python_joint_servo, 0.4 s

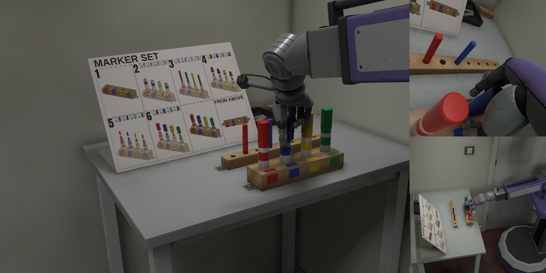R joints -5 80 57 -32 -57 61, 669 -19 95, 1 0 -100, 73 -68 1, 32, tips 15 24 122, 24 71 123, 6 71 123, -9 31 79, -18 32 71. Torso joints 651. Base. Camera -84 504 425, 87 -38 -33, -41 -91 -5
arm.servo_j([-0.087, 1.391, 0.057, -0.566, -0.997, 1.057])
arm.gripper.move(0.032)
arm.move_thumb(0.015, 0.024, 0.122)
arm.move_index(0.024, 0.071, 0.123)
arm.move_middle(0.006, 0.071, 0.123)
arm.move_ring(-0.009, 0.031, 0.079)
arm.move_little(-0.018, 0.032, 0.071)
torso.move(0.651)
base.move(0.000, 0.000, 0.000)

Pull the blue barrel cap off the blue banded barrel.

arm.servo_j([-0.087, 1.391, 0.057, -0.565, -0.997, 1.057])
arm.gripper.move(0.020)
arm.move_thumb(0.015, 0.032, 0.122)
arm.move_index(0.024, 0.065, 0.123)
arm.move_middle(0.006, 0.064, 0.123)
arm.move_ring(-0.009, 0.031, 0.078)
